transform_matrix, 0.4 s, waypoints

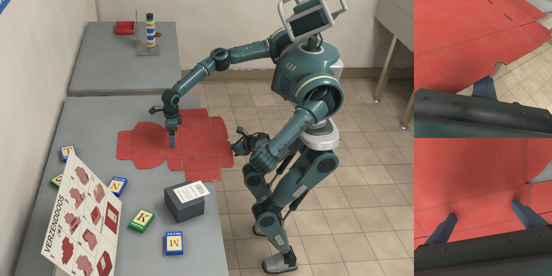R 579 -34 815, -2 0 -100, -2 -100 0, 110. L 331 11 773, 63 -54 -57, -65 -76 -1, 0. Base. Camera 651 1480 1985, -12 -78 -61, -99 12 4
right matrix: 1.000 -0.016 -0.019 0.579 -0.016 -1.000 0.000 -0.034 -0.019 0.000 -1.000 0.815; gripper: 0.110
left matrix: 0.425 -0.653 0.626 0.331 -0.375 -0.757 -0.535 0.011 0.824 -0.007 -0.567 0.773; gripper: 0.000
base: 0.000 0.000 0.000

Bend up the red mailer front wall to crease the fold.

right matrix: 0.999 -0.032 -0.030 0.579 -0.032 -0.999 -0.006 -0.038 -0.029 0.007 -1.000 0.802
left matrix: 0.437 -0.643 0.629 0.340 -0.373 -0.766 -0.524 0.009 0.819 -0.006 -0.574 0.831
